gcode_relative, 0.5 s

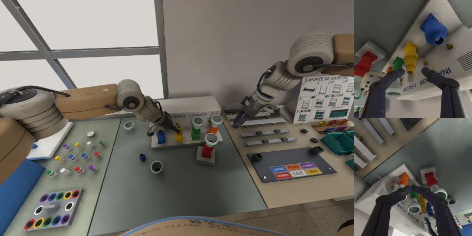R 411 -309 221, 13 18 -98, -81 59 0, 5, tips 0 -11 146, 0 10 147. L 483 -41 150, 33 -40 -85, 78 62 1, 36, tips 0 27 146, 0 -26 146. Base. Head -7 45. Camera 99 -13 610, 69 -8 -72, -12 -99 0

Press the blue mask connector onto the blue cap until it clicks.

T1 G91 G1 X-0.1 Y0.0 Z0.0 A0.0 B0.0 C0.0 S4.2
T2 G91 G1 X-43.3 Y94.7 Z-30.2 A3.7 B3.3 C0.3 S36.5
